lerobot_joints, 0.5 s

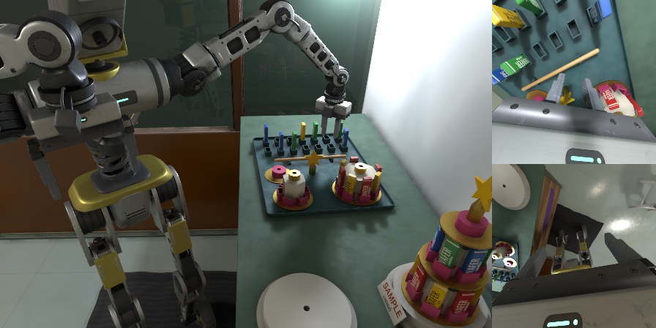R joints 126 32 -96 99 -58 98 -113, 389 -108 1220, 0 0 -100, 0 -100 0, 110. L joints -18 120 -62 75 -9 45 38, 173 690 946, 1 -1 -100, 95 31 0, 35. Torso joints 470. Base. Camera 887 -159 1525, -69 47 -55, 57 82 -2
{"right_j1.pos": 126.0, "right_j2.pos": 32.0, "right_j3.pos": -96.3, "right_j4.pos": 98.7, "right_j5.pos": -57.8, "right_j6.pos": 98.2, "right_j7.pos": -112.6, "right_grip.pos": 100, "left_j1.pos": -17.9, "left_j2.pos": 119.9, "left_j3.pos": -62.1, "left_j4.pos": 74.7, "left_j5.pos": -8.6, "left_j6.pos": 44.6, "left_j7.pos": 38.0, "left_grip.pos": 31, "t1.pos": 470.3, "forward.pos": 0.0, "left.pos": 0.0, "turn_left.pos": 0.0}

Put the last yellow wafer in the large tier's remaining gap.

{"right_j1.pos": 126.0, "right_j2.pos": 32.0, "right_j3.pos": -96.3, "right_j4.pos": 98.7, "right_j5.pos": -57.8, "right_j6.pos": 98.2, "right_j7.pos": -112.6, "right_grip.pos": 100, "left_j1.pos": -2.6, "left_j2.pos": 120.8, "left_j3.pos": -78.0, "left_j4.pos": 79.9, "left_j5.pos": -12.7, "left_j6.pos": 38.6, "left_j7.pos": 12.1, "left_grip.pos": 31, "t1.pos": 470.3, "forward.pos": 0.0, "left.pos": 0.0, "turn_left.pos": 0.0}
